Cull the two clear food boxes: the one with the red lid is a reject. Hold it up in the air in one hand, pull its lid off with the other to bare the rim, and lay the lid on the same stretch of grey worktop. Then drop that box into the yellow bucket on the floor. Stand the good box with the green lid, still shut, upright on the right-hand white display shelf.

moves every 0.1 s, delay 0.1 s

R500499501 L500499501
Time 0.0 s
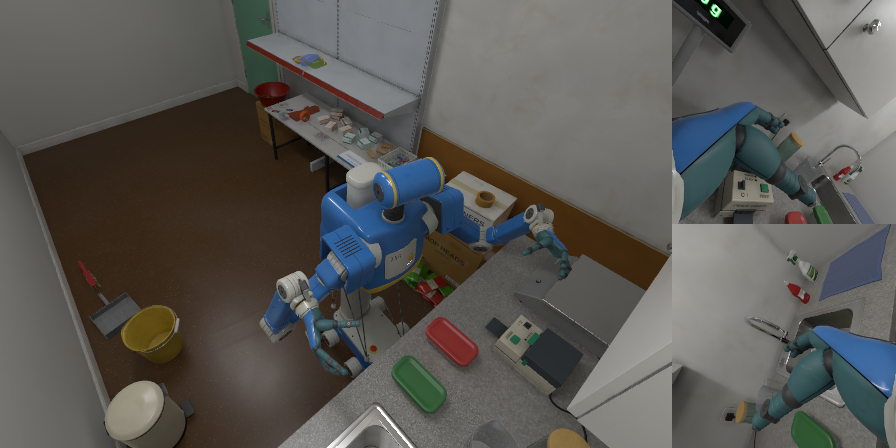C546 R508709346595500467470540413096t515488623i521606624m504606625e449779398 L663717417427507432431501573096t515512623i521394624m504394625e660787504

B497498500
B490493502
R498498502 L498498502 B480485504
B471477505
B462471506
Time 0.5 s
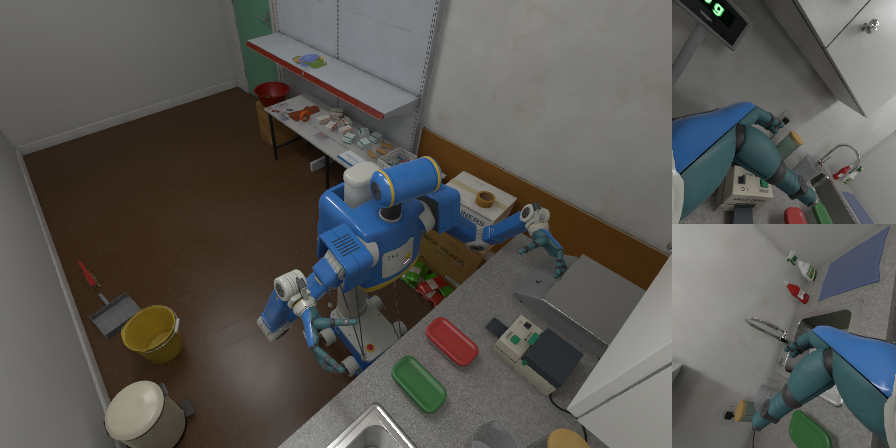C546 R505709348595501468470539413096t515488623i521606624m504606625e445779399 L659718420428507431431500572096t515512623i521394624m504394625e655787506

B455466508
B449462509
B446459509
B445459509
B447460509
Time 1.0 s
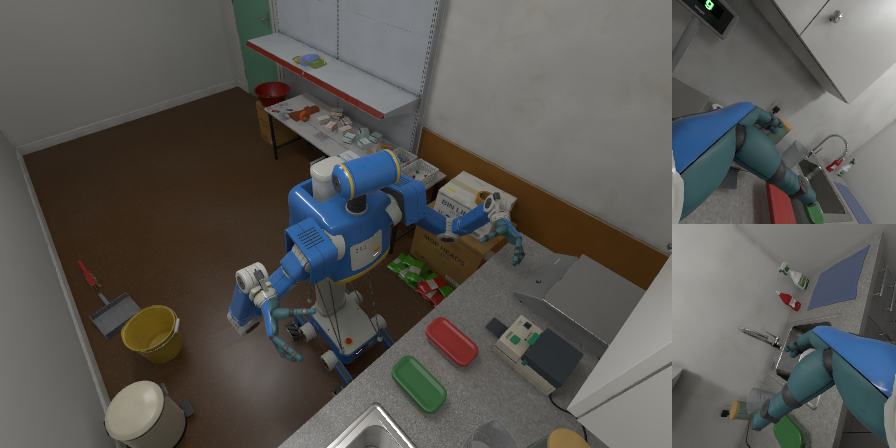C546 R477709355596500471473540412096t515488623i521606624m504606625e419779404 L629717433430507429429501570096t515512623i521394624m504394625e626787518

B449462509
B455466508
B461471507
B469477505
B479484503
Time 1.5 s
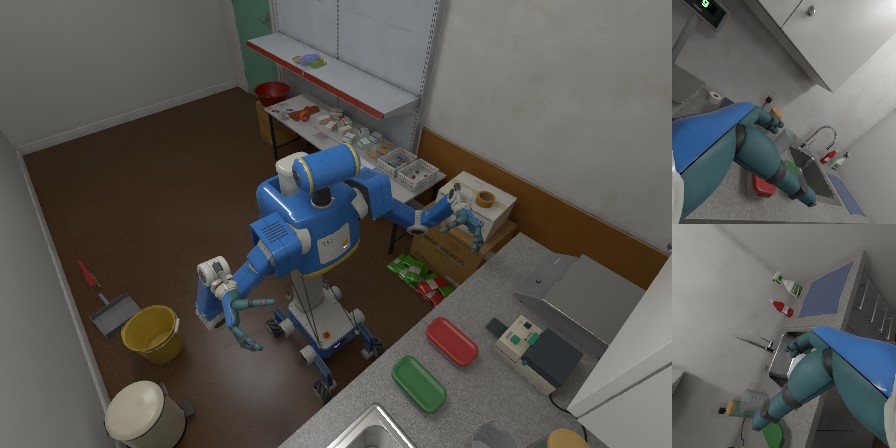C546 R450709362596500474476540411096t515488623i521606624m504606625e388778410 L599717444432507427427501568096t515512623i521394624m504394625e591787530

B489491502
hold
hold
hold
hold
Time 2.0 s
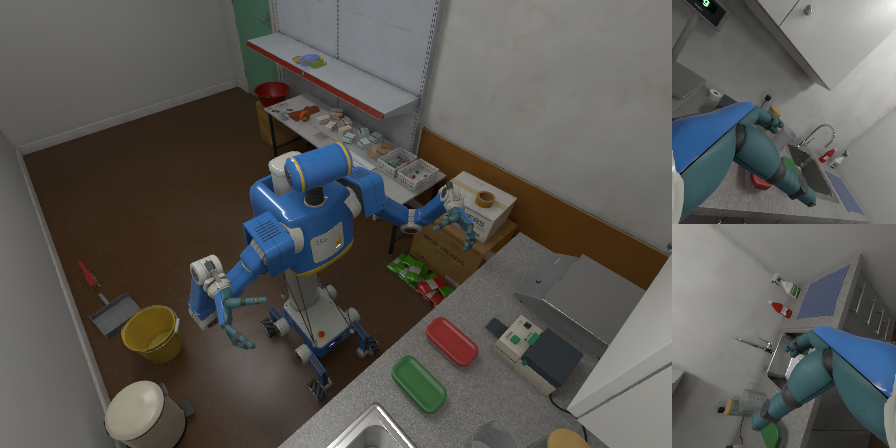C546 R449709363597501474476540411096t515488623i521606624m504606625e385778410 L598718445432507427427500568096t515512623i521394624m504394625e588788532

hold
hold
hold
hold
hold
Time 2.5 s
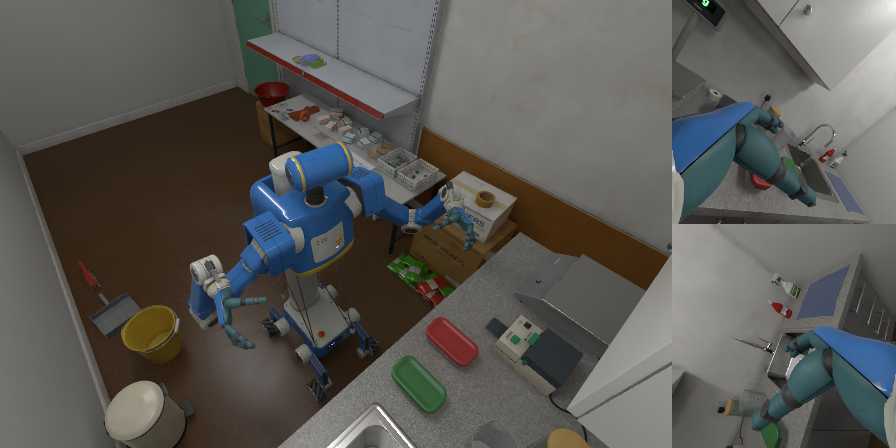C546 R448709363597500474476540411096t515488623i521606624m504606625e385779410 L597717445432507427427501568096t515512623i521394624m504394625e588787531

hold
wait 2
Rt500496499i500505498m500502499
Rt500488494i500514493m500509495
Rt500481489i500520487m500516490
Rt501481486i500519486m500518487
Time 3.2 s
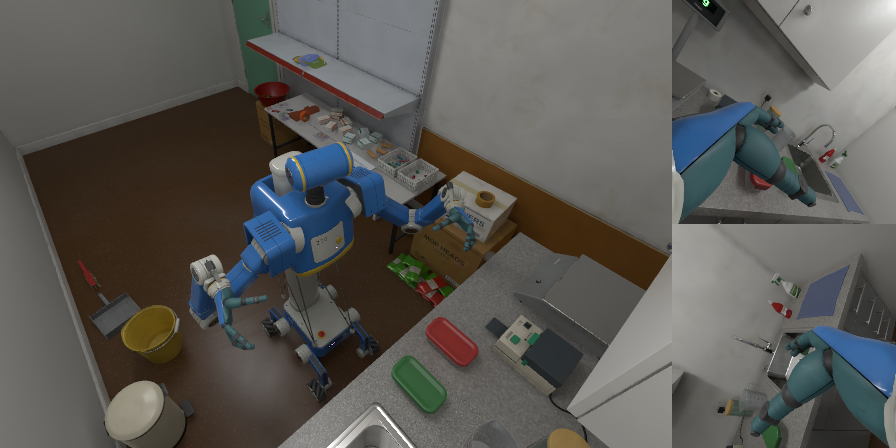C546 R448709363597500474476540411096t515481620i521613621m504611623e385779410 L597717445432507427427501568096t515512623i521394624m504394625e588787532

Rt500486489i500514488m500514489
Rt499493493i500507493m500510492
Rt497497497
Rt499499499
R501500501500499500500t501504504i500493506m500495505 L500500499500499500500
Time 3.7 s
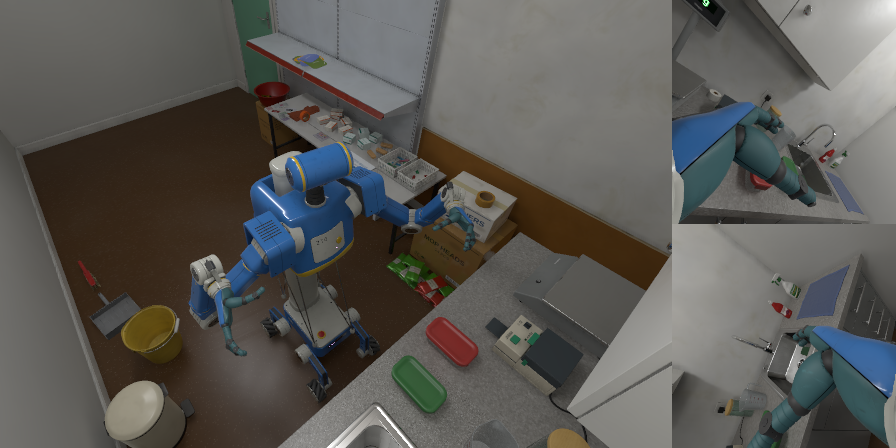C546 R448709363597500474476540411096t514464607i521630608m504630609e385779410 L597717445432507427427501568096t515512623i521394624m504394625e588787532

R509503499500494500500t502511508i500493505m500489508 L501504491502496499500
R520507496500488499500i500493506m500494505 L501510480504492498500
R533512494500481499500t500503502i500494504m500494504 L502517469506488497500
R543515493499477498500t500499500 L502522461508485497500
R549516495498475498500t500499499i500497502 L502524460508483496500
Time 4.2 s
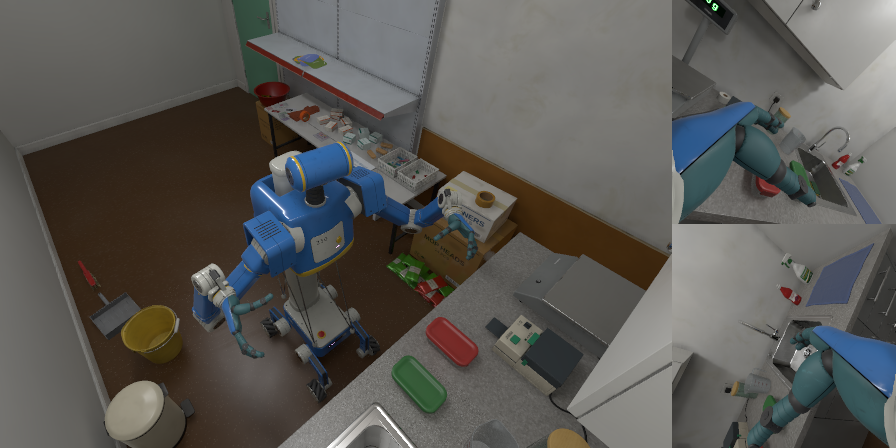C546 R459714362600499496496540408096t515472614i521620615m504621616e390782408 L598724434443515419418498557096t515512623i521394624m504394625e589787531

R550515498497475499500t500501501 L501523463507483496500
R549513500496477500500t500502502 L500521468505483496500
R550512502495478501500t500502501 L498521470505483496500
R550511503494480501500t500502500 L497519473504483496500
R550510503493482502500t500500499i500497502m500498501 L495518476504483497500
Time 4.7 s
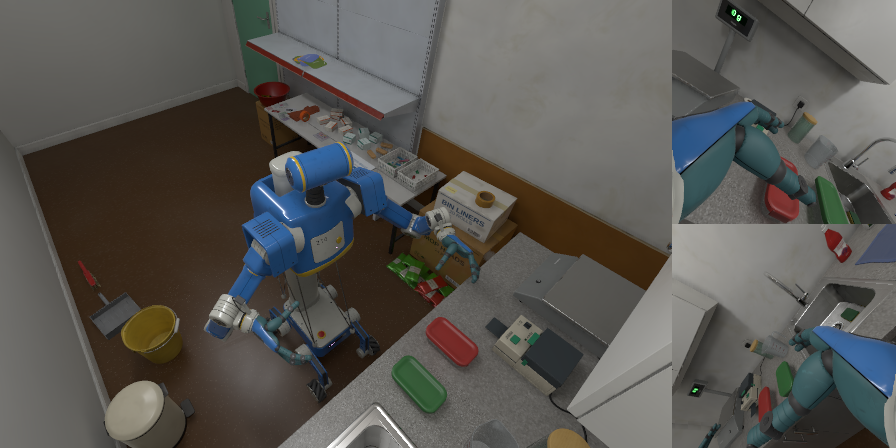C546 R481720362595500530529535411096t515474615i521619616m504620617e398785402 L599734419466525409406499535096t515512623i521394624m504394625e589787525

R549509504491483503500t500500501i500499500m500500501e526497477 L493516481503483497500
R550508506490484504500e528493475 L490515484502483497500
R548507507489485505500i500501499e527491475 L489513488501483498500
R548507508489486506500e527487475 L487512491500482498500
R548507509487487507500t500500499m500500499 L484512495498482499500
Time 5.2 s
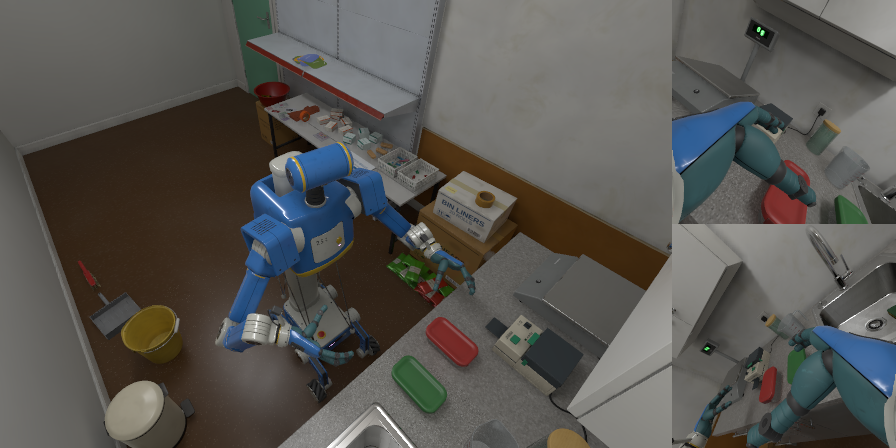C546 R504725365583512555551524418096t515474616i521618616m504620618e411782391 L596743409493530405400502508096t515512623i521394624m504394625e585792512

R548506509486487508500 L481512498497482499500
R549506510485487508500 L480513501497482500500
R550505511483487509500 L480513502496481500500
R551505512482488509500 L482514502495480500500
R552504514480488510500 L482516502495479500500
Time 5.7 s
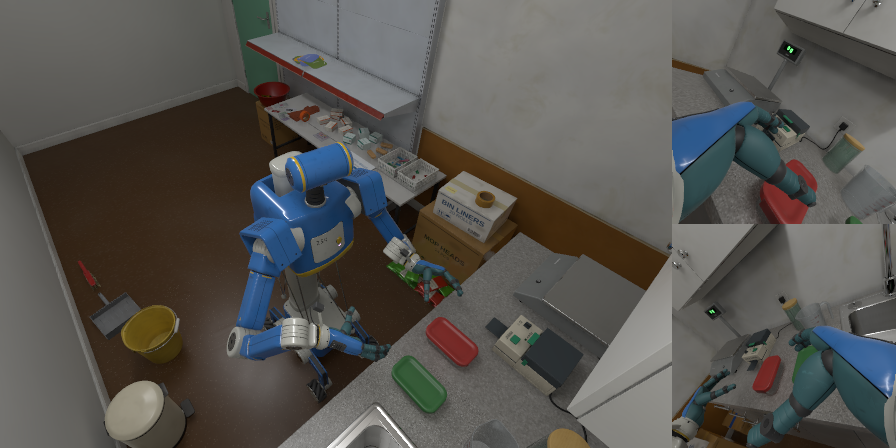C546 R527730370566536566566513426096t515474615i521618616m504620617e425774379 L588749408523525406403502477096t515512623i521394624m504394625e574799502

R554505516478488511500 L481520503495478500500e475510482
R553504516476488512500 L478527504496478500500e474509486
R549503516476489512500 L477541507499479501500e471512493
R542502515478490511500 L477552509502481503500e468514500
R529501512484493508500 L482549510504485503500e474513505
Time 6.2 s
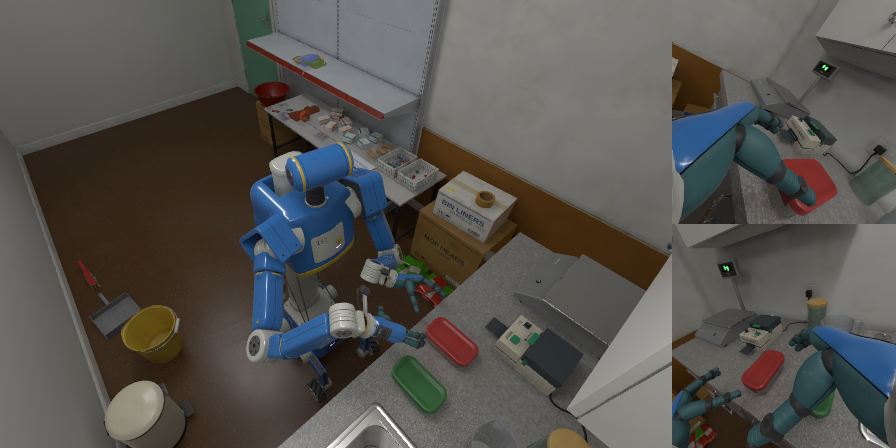C546 R550734376543570558579502439096t515474615i521618616m504620617e446758369 L579764410554521418416500445096t515512623i521394624m504394625e561804494

R518499508490496505500 L487537508504490503500e482508506
L494520505e491504504
R502498502498500501500 L498507503502499501500
hold
L500498501
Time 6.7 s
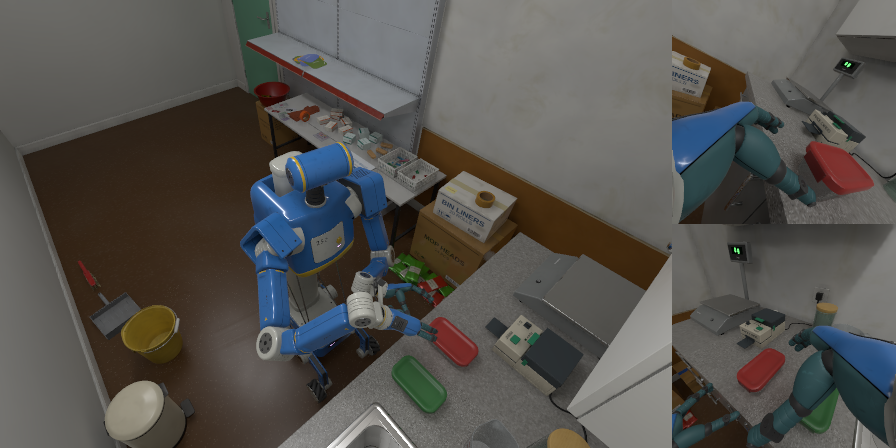C546 R557735378535579550582500443096t515474615i521618616m504620617e456751368 L575777413562526426424500436096t515512623i521394624m504394625e553808497

hold
hold
hold
R500497503 L500497502
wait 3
L508508487
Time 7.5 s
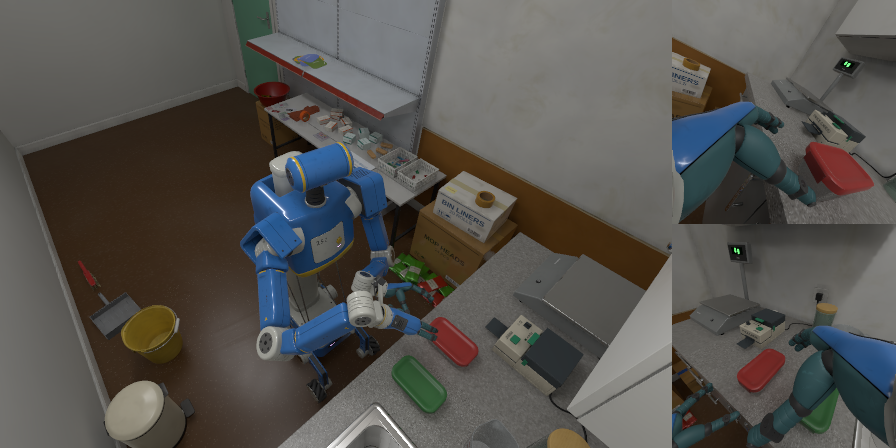C546 R557735378535579550582500443096t515474615i521618616m504620617e456751368 L575776413562526426423500436096t515512623i521394624m504394625e553808496

L517517474
L523521465
R500499501 L523519466e505493484
L521513469e507491483
L521507473
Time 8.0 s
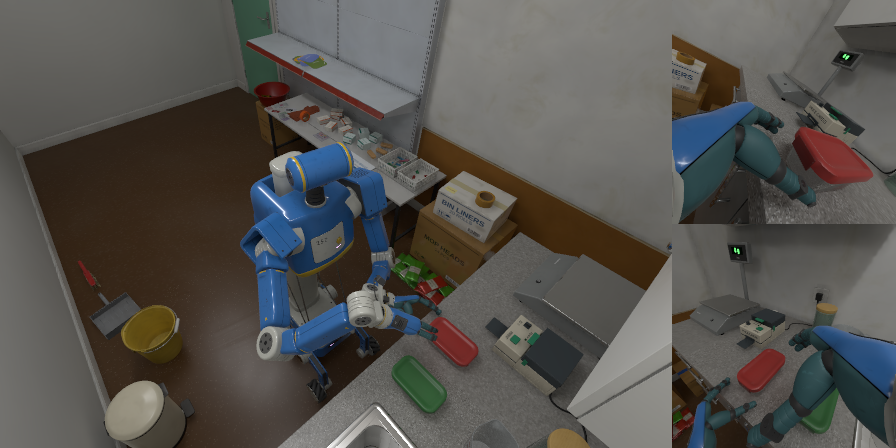C546 R557735378535579550582500443096t515474615i521618616m504620617e456751368 L583783402562526426424500435096t515512623i521394624m504394625e553806492

L520503477
L519502479
L512500486
hold
hold
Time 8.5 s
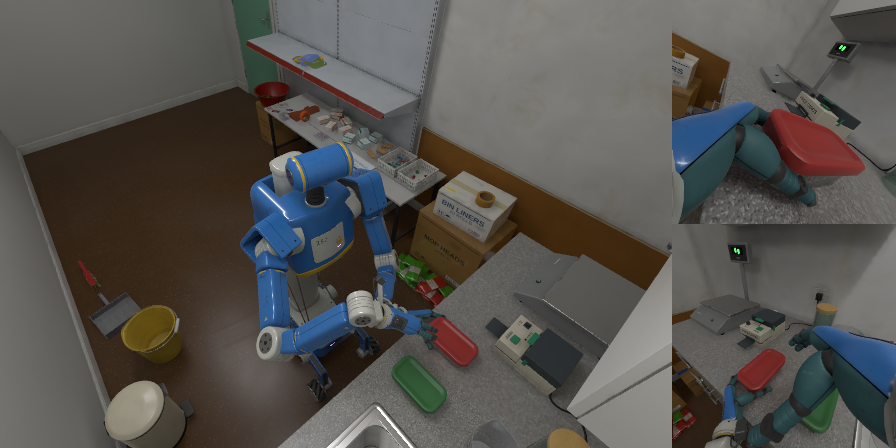C546 R557735378535579550582500443096t515474615i521618616m504620617e456751368 L592786390562526426424500435096t515512623i521394624m504394625e556802485

hold
L500499502
hold
hold
L501499502
hold
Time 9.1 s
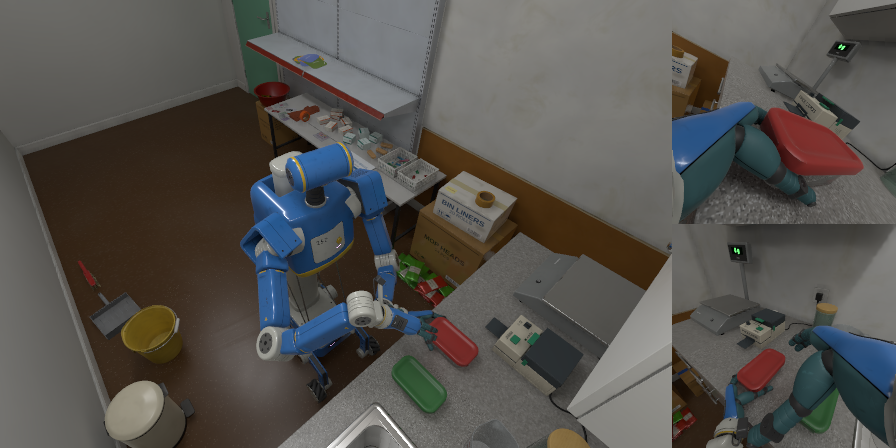C546 R556735378535579550582500443096t515474615i521618616m504620617e456751368 L592786390562526426423500436096t515512623i521394624m504394625e556802485

hold
L500499501
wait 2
Lt500496501i500505501m500505500
hold
Li500507501m500505500
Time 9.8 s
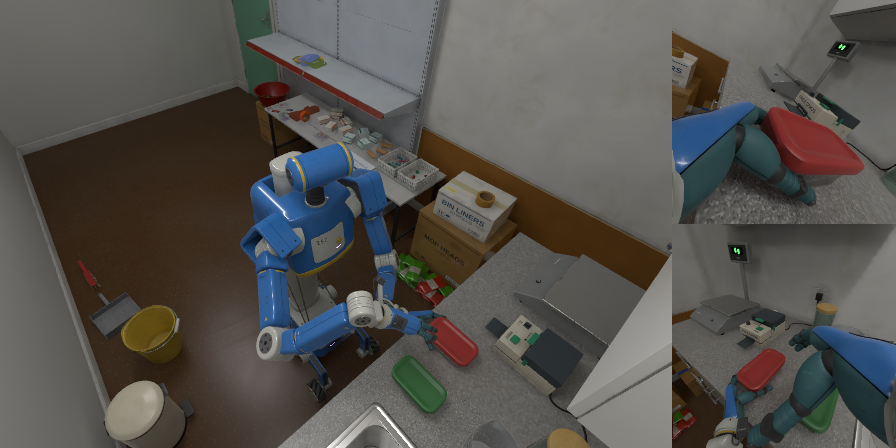C546 R556735378535579550582500443096t515474615i521618616m504620617e456751368 L592786390562526426423500436096t515510624i521397625m504396625e556802485

Lt500493500i500506500m500505500
Lt500494500i500505500m500505500
Lt500494500i500504500m500505500
Lt500494500i500505500m500505500
Lt500494500i500505500m500505500
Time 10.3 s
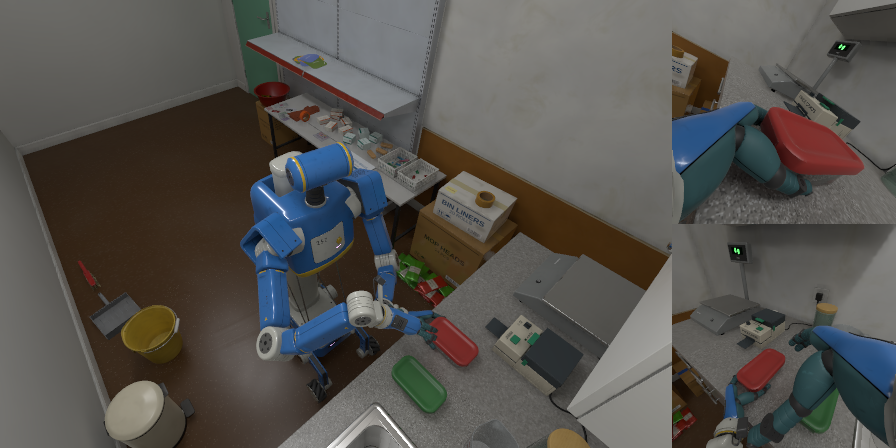C546 R556735378535579550582500443096t515474615i521618616m504620617e456751368 L592786390562526426423500436082t515502624i521406625m504404625e556802485

Lt500494500i500504500m500505500
Lt500497500i501500500m500505500
Lt500499500m500505500
Lm500505500
Lt500488501i499507501m500503500
Lt501467497i499520499m500509499
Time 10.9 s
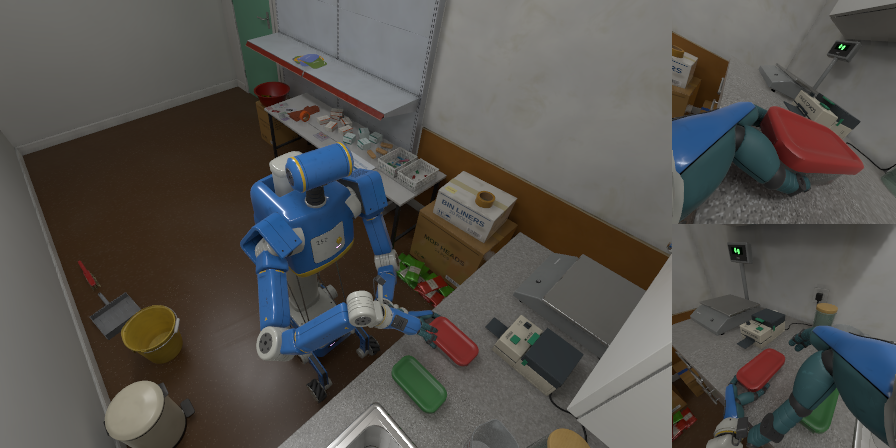C546 R556735378535579550582500443096t515474615i521618616m504620617e456751368 L592786390562526426423500436074t515499624i522408625m504411625e556802485

Lt503449489i499532496m500515497
Lt504445486i499535495m500518497
Lt504446485i499536494m500519497
hold
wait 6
L500489501
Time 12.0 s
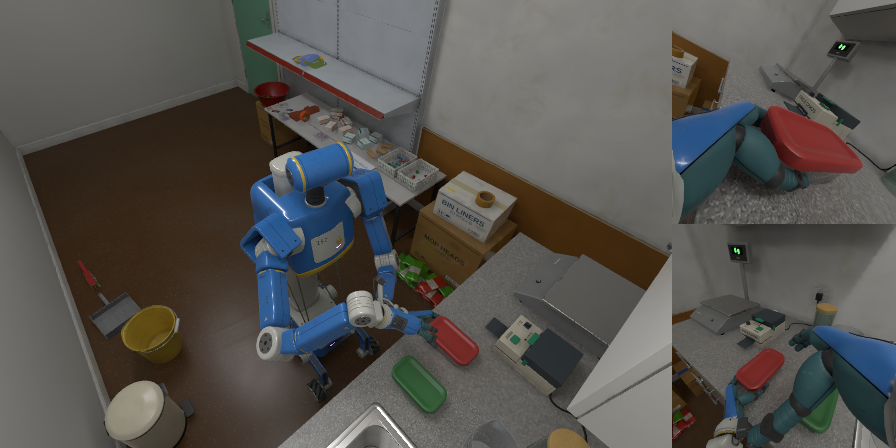C546 R556735378535579550582500443096t515474615i521618616m504620617e456751368 L592786390562526426423500436069t515495624i521410625m504411625e556802485

L500471501e506493490
L499455502499501500500e509489487
L497449503499504500500e511489488
L494457504500509500500e511493496
L492467504500515499500
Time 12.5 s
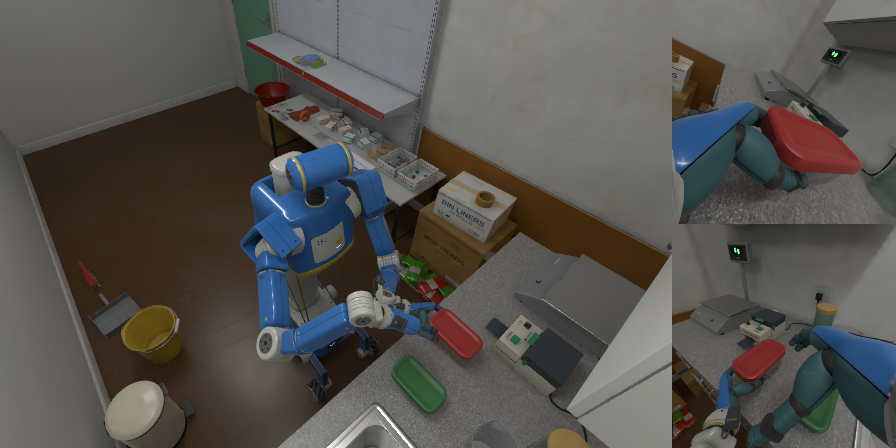C546 R556735378535579550582500443096t515474615i521618616m504620617e456751368 L591771390560526424421500438069t514495624i521410625m504411625e558799482

L491478505500518499500
L490486506499520500500
L490490506500520500500
L489492505500521500500e515503525
L489493505499521500500e517501526
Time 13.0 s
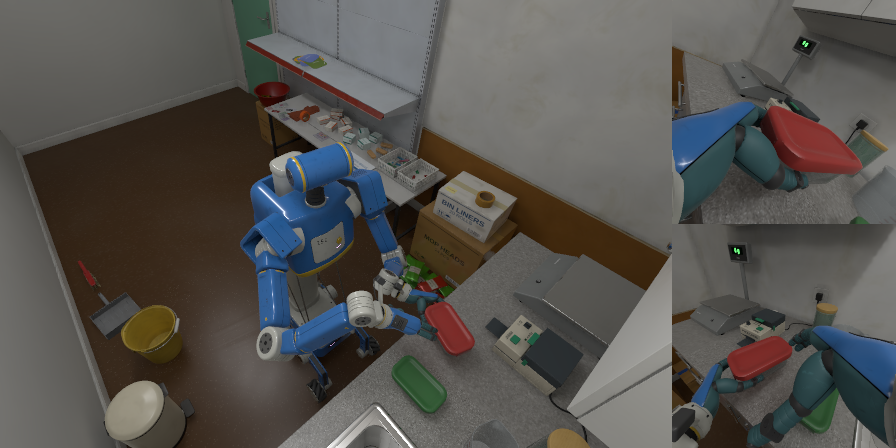C546 R556735378535579550582500443096t515474615i521618616m504620617e456751368 L586763391534526410406500465069t514495624i521410625m504411625e564800488

L489494505499521500500
L489495505499521500500
L489495504500522500500
L489496504500522500500e520494526
L489495504500521500500e522491525
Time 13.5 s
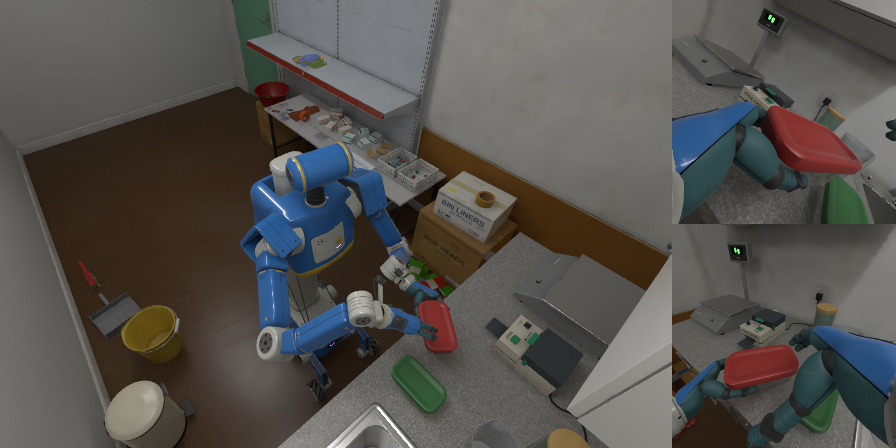C546 R557735378535579550582500443096t515474615i521618616m504620617e456751368 L578761392497526403400500503069t514495624i521410625m504411625e573800503

L489496504499521500500e523488525
L489495503499521500500
L489495503500522500500
L489495503500522500500
L489496503500521500500
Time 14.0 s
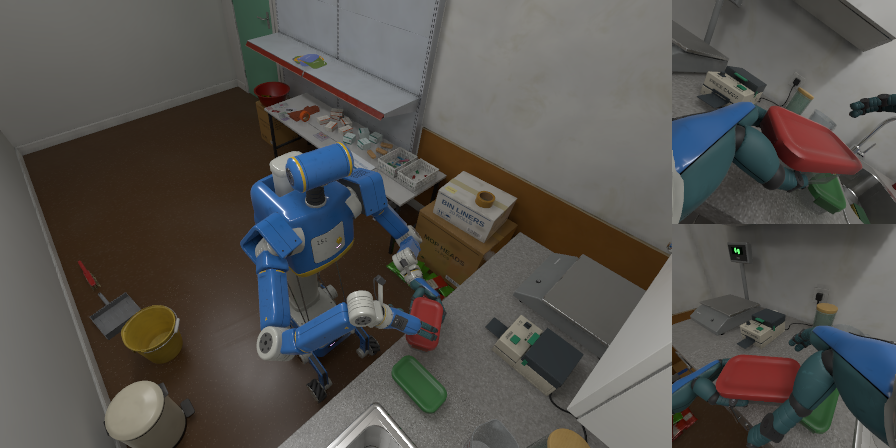C546 R557735378535579550582500443096t515474615i521618616m504620617e456751368 L572759393467526409406500534069t514495624i521410625m504411625e582795512

L489496502500521500500
L490495502500517500500
L494497501500510500500
hold
L499499501t506446485
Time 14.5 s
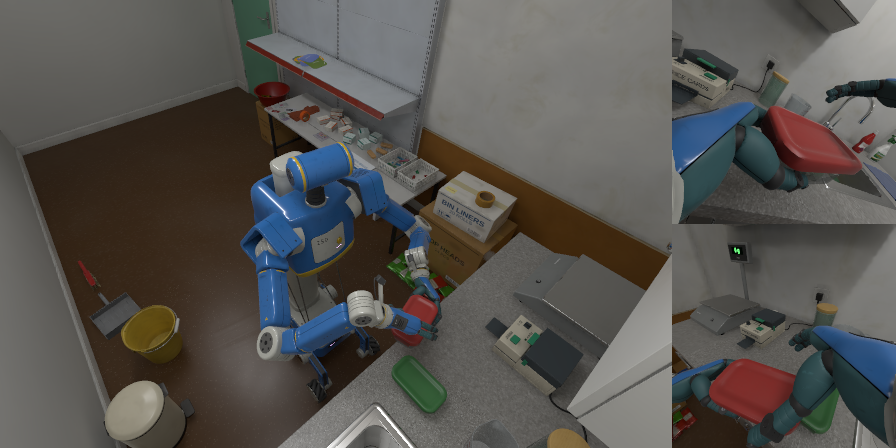C546 R557735378535579550582500443096t515474615i521618616m504620617e456751368 L568758394445526421418500557069t514495624i521410625m504411625e591785519

hold
hold
hold
L499498501
L498497501
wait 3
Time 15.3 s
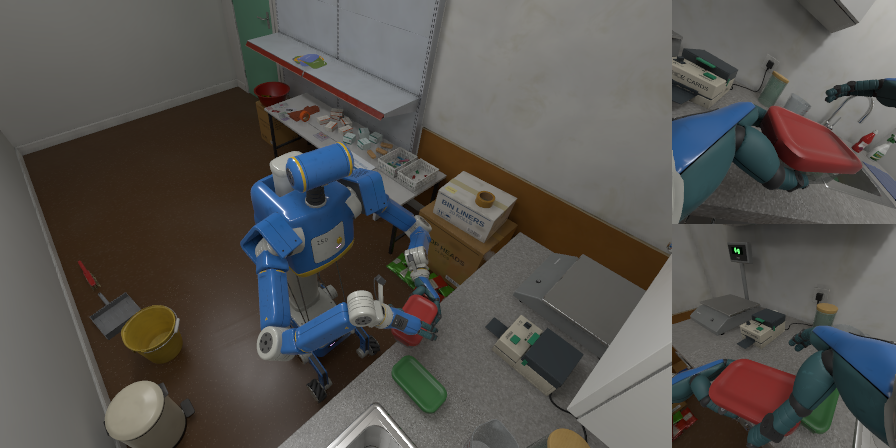C546 R557735378535579550582500443096t515474615i521618616m504620617e456751368 L568758394445526421418500557069t515495624i521410625m504411625e591785519

R506510511501500499500t500502502i500496503m500496503
R512521520t500505503
R516528525501500499500i500496503m500495503
R515526523501500499500t500504502i500495503m500495503
R512523520i500495503m500495503
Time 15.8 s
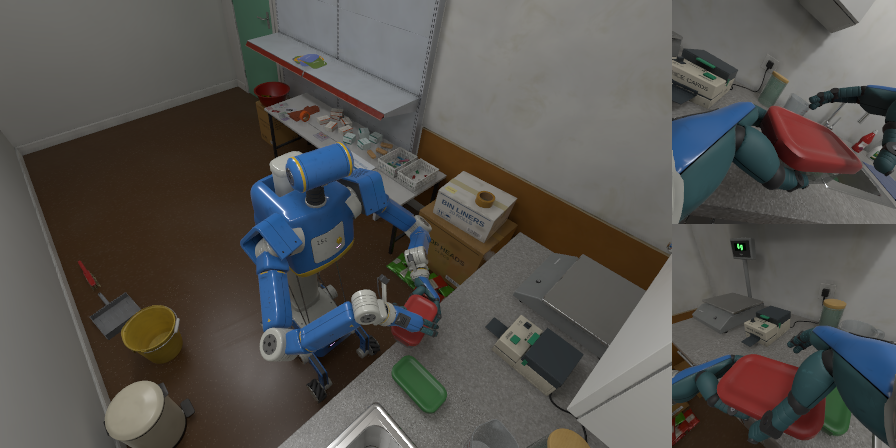C546 R561742385536578551582500443096t515478618i521614619m504615620e457756369 L568758394445526421418500557069t515495624i521410625m504411625e591785519

R509519516t500502501
R505511510t500502501
Rt500502501
Rt500502501
Rt500504501i500496501m500498500
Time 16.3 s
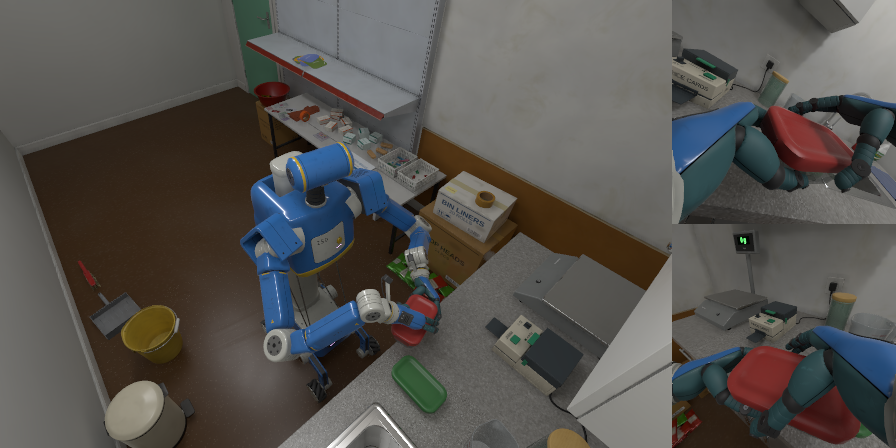C546 R565749390536578552582500443096t515483620i521610622m504611623e459761372 L568758394445526421418500557069t515495624i521410625m504411625e591785519

Rt500501501i500501500m500500501
Rt500504501i500497501m500499500
Rt500511503i500493502m500496501
R499499500t500499500i500501500m500501500
Ri500504499m500502500
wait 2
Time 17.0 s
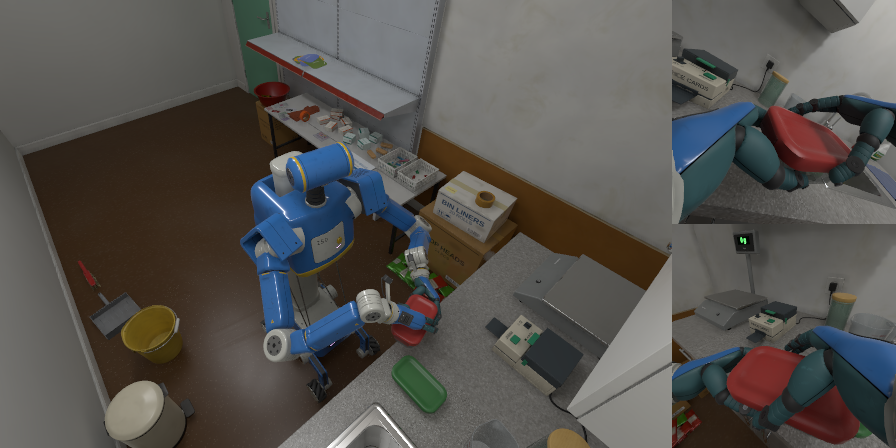C546 R565749390536578552582500443096t515486621i521609623m504610623e459761372 L568758395445526421418500557069t515495624i521410625m504411625e591785519

Rt500503502i500494503m500495502
Rt500504502
Rt500505503m500495502
Rt500505502i500496501m500496501
Rt501500500m500494500
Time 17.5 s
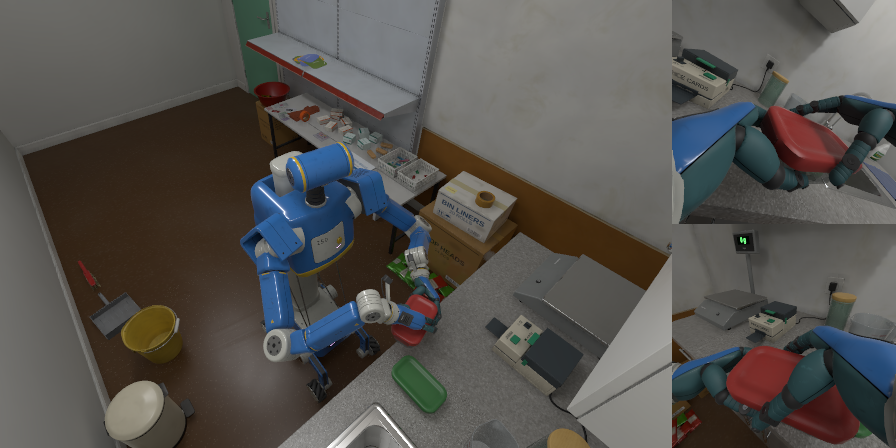C546 R565749390536578552582500443096t515486623i521604625m504606625e459761372 L568758394445526421418500557069t515495624i521410625m504411625e591785519

hold
Rm500495500
Rt500505502i500497501m500499500
Rt499525506i500485503m500494501
Rt500545504i499472503m500487500
Rt502560500i499461501m500480500
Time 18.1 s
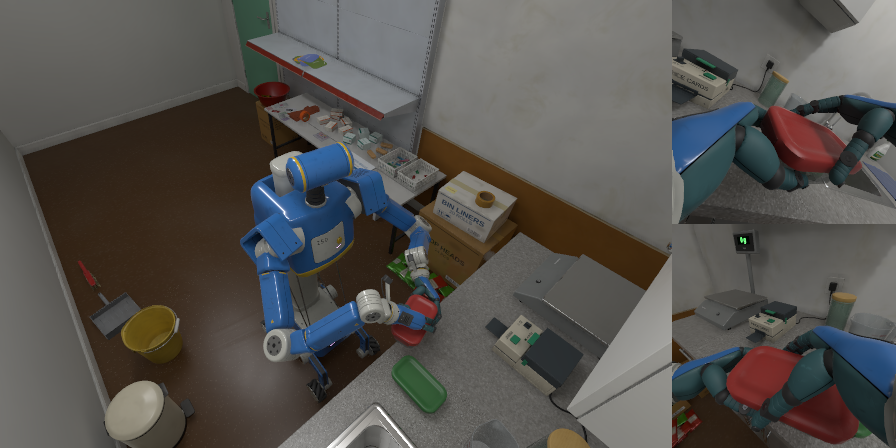C546 R565749390536578552582500443096t516490624i521601625m504600625e459761371 L568758394445526421418500557069t514495624i521410625m504411625e591785519

R499499500
R499499500t501556498i499460500m501478499
hold
Rt500556498
hold
R499498501
R499494500 L499500501
R499489500 L499502501
R498484499 L499504501
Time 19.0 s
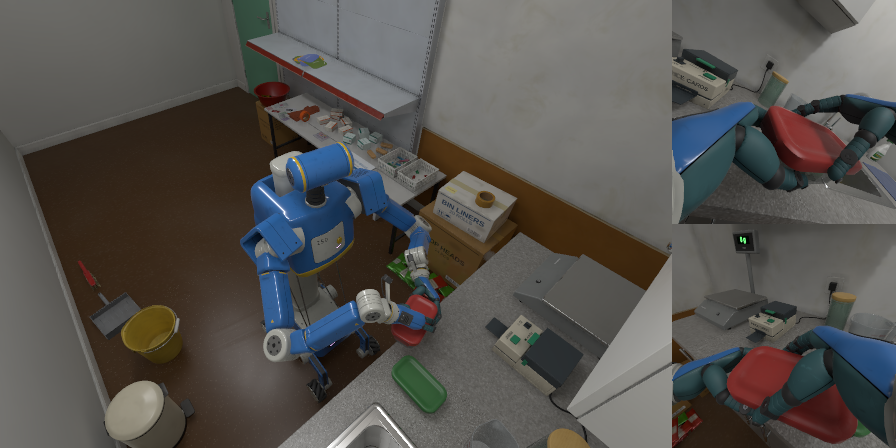C546 R564748390536578552582501443093t516492624i521600626m504600626e459760371 L568758394445526421418501557069t515495624i522410625m504411625e591785519

R498480498 L500506502
R497477497 L501508502
R497480499 L500504502
R497479499 L500504501e500499503
R498478499 L500503501e501499503
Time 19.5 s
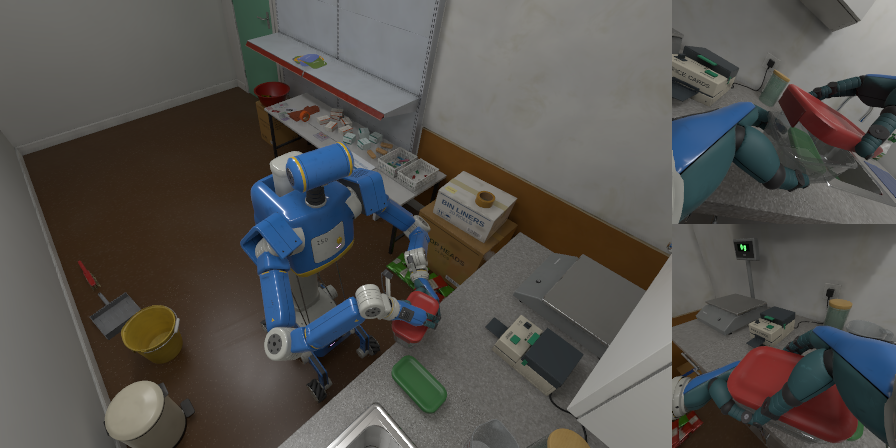C546 R564740389536578552582500443093t515492624i521600626m504600626e461755370 L568761395445526421418500557069t516495624i521410625m504411625e590786520

R498484499 L500501501
hold
R499497500 L499499501
hold
hold
R510500501500509500500t500548500i499466500m500481499 L515496513500493500500t503452489i499532496m500517498
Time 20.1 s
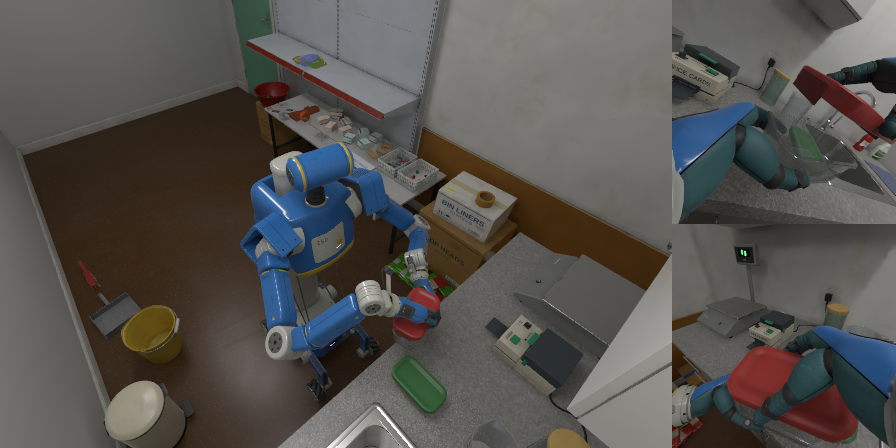C546 R564736388536578552582500443093t515492624i521600626m504600626e462752369 L568762395445526421418500557069t516495624i521410625m504411625e590786521

R522501500501517500500t500543501i499470501m500482499 L530494526501486500500t503457491i499529497m500515498
R531500500501522500500t500540503i500473502m500484500 L541493535501482500500t502460493i500527498m500514499e495502529
R532500500501522501500t501538503i500475502m500485500 L542493536502481500500t502462494i500525498m500513499e496500527
R531501499501522501500t501536503i499476502m500486500 L542493534502481500500t502464495i500524499e496499524
R530501498501522500500t502535504i499477502 L541493533502481499500t502465495m500512499e495500522
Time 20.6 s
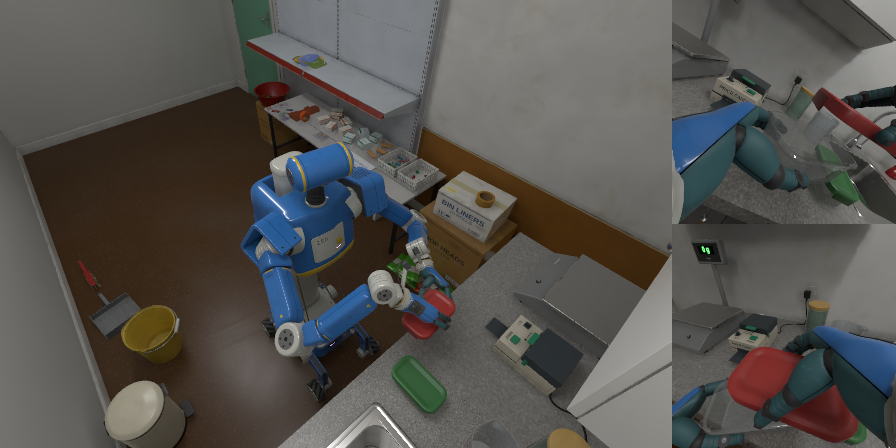C546 R576737387549577541563502422094t514490624i522599626m504600625e469750371 L584760407465528411407499536070t515495624i521410625m504411625e589787530

R530501498501522500500t502533504i499478502m500487500 L540493533502481499500t502466495i500523499e495499520
R530502499501522500500t502532504 L540493532502481499500t502467496i500522499e496499518
R531505500501522500500i499479502 L540493533501481500500e497498516
R531511499501522500500 L541493533501481500500
R529524499501521500500 L541493532502481499500
